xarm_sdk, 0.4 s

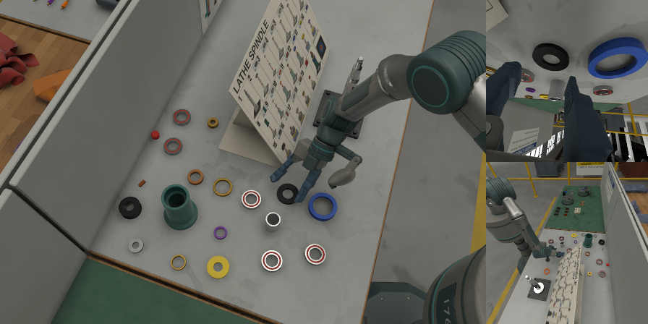R 446 -334 47, 34 55 -76, -77 62 10, 71. Base. Camera 589 120 1116, 1 -46 -89, -100 -2 1
arm.set_servo_cartesian([446.4, -334.2, 46.9, 172.1, 40.0, -134.0])
arm.set_gripper_position(674)
base.move(0.0, 0.0, 0.0)

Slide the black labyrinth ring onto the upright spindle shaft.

arm.set_servo_cartesian([445.7, -333.0, 34.7, 172.5, 40.8, -134.0])
